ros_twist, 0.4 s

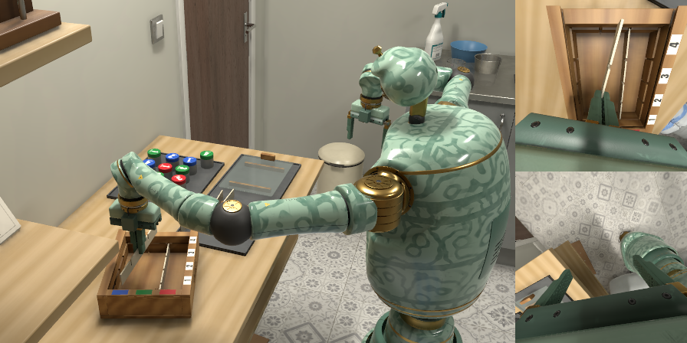R 341 -353 990, 0 0 -100, -100 8 0, 110. L 594 445 959, -1 0 -100, -94 -33 1, 2. Base. Camera -265 1297 1820, 46 -75 -48, -85 -53 1

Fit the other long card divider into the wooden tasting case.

right_twist: {linear: {x: 0.000, y: 0.000, z: 0.000}, angular: {x: 0.00, y: 0.00, z: 0.00}}
right_gripper: {position: 0.110}
left_twist: {linear: {x: 0.004, y: 0.001, z: -0.055}, angular: {x: 0.01, y: -0.01, z: 0.15}}
left_gripper: {position: 0.000}
cmd_vel: {linear: {x: 0.000, y: 0.000}, angular: {z: 0.000}}
